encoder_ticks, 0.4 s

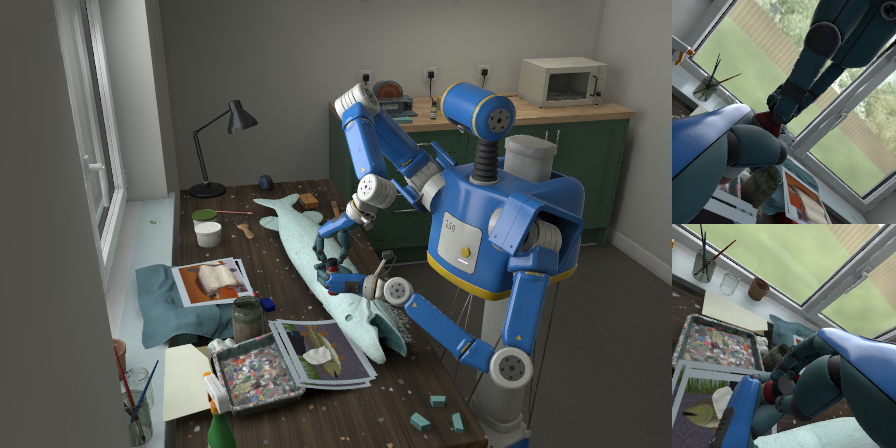R joints 136 40 -111 109 102 -81 127, 508 -36 325, 0 0 -100, 72 -69 0, 15, tips 3 32 122, 24 56 124, 6 69 126. L joints 27 29 -43 123 4 -31 123, 507 -102 275, 10 -99 -2, -99 -10 -4, 0, tips 35 -76 95, 20 -37 77, 5 -34 70. Torso joints 570. Base. Camera 1214 1187 1072, -46 -79 -41, -86 50 0
3591,2503,781,3285,3205,1127,3489,15,3,32,122,24,56,124,6,69,126,2354,2373,1562,3444,2096,1699,3445,0,35,-76,95,20,-37,77,5,-34,70,570,0,0,2048

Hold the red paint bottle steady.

3586,2478,773,3244,3249,1085,3544,34,13,23,124,22,72,126,4,71,126,2361,2384,1562,3440,2112,1709,3449,0,31,-90,78,20,-35,69,5,-36,68,570,0,0,2048
